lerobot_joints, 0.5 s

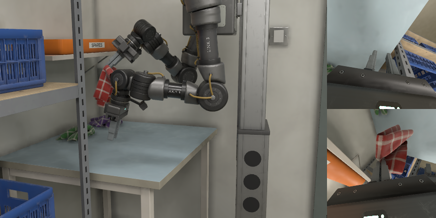R joints 16 2 -38 128 -25 -94 -24, 469 -5 1130, 67 29 -68, -73 13 -67, 2. L joints -12 -4 6 117 -24 -91 17, 375 243 899, 24 -1 -97, 0 100 0, 26. Torso joints 945. Base. Camera -78 1489 1236, 21 -96 -18, -98 -21 -1
{"right_j1.pos": 15.5, "right_j2.pos": 1.8, "right_j3.pos": -37.8, "right_j4.pos": 128.3, "right_j5.pos": -24.7, "right_j6.pos": -94.5, "right_j7.pos": -24.4, "right_grip.pos": 2, "left_j1.pos": -11.9, "left_j2.pos": -3.6, "left_j3.pos": 5.9, "left_j4.pos": 116.7, "left_j5.pos": -24.2, "left_j6.pos": -90.8, "left_j7.pos": 17.1, "left_grip.pos": 24, "t1.pos": 945.1, "forward.pos": 0.0, "left.pos": 0.0, "turn_left.pos": 0.0}

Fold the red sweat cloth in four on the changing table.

{"right_j1.pos": 16.9, "right_j2.pos": -7.1, "right_j3.pos": -29.2, "right_j4.pos": 135.0, "right_j5.pos": -18.7, "right_j6.pos": -98.3, "right_j7.pos": -53.6, "right_grip.pos": 3, "left_j1.pos": -11.8, "left_j2.pos": -3.6, "left_j3.pos": 5.8, "left_j4.pos": 116.7, "left_j5.pos": -24.2, "left_j6.pos": -90.9, "left_j7.pos": 17.3, "left_grip.pos": 24, "t1.pos": 944.9, "forward.pos": 0.0, "left.pos": 0.0, "turn_left.pos": 0.0}
